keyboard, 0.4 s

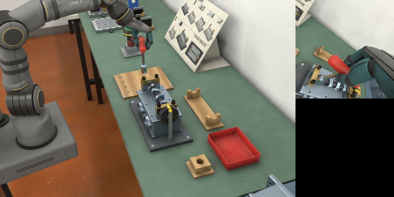R -38 507 1010, 0 100 0, 100 0 -1, 4, tips 12 28 105, 20 46 106, 5 45 105. Base. Camera 784, -2 59 81, 100 4 0

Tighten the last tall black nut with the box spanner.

> d22 r15 s71 q14 x4
